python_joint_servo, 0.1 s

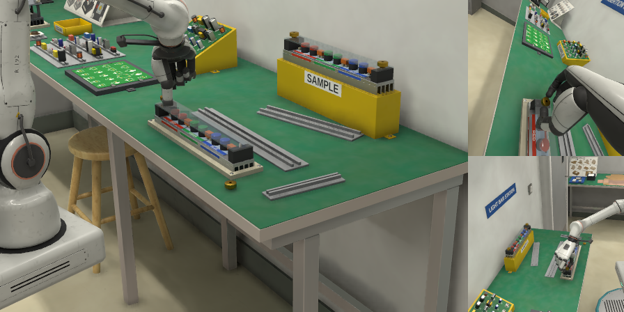R joints -1 2 116 32 49 -91, 571 134 60, 4 2 -100, 63 77 4, 14, tips 25 41 155, 24 92 156, 9 62 105, -14 57 93, -30 56 85. Torso joints 334. Base. Camera -588 -1281 688, 64 66 -39, 71 -71 -3
arm.servo_j([-0.026, 0.034, 2.032, 0.559, 0.852, -1.594])
arm.gripper.move(0.014)
arm.move_thumb(0.025, 0.041, 0.155)
arm.move_index(0.024, 0.092, 0.156)
arm.move_middle(0.009, 0.062, 0.105)
arm.move_ring(-0.014, 0.057, 0.093)
arm.move_little(-0.030, 0.056, 0.085)
torso.move(0.334)
base.move(0.000, 0.000, 0.000)

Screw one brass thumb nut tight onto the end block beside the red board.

arm.servo_j([0.012, 0.159, 1.884, 0.473, 1.163, -1.965])
arm.gripper.move(0.015)
arm.move_thumb(0.025, 0.042, 0.154)
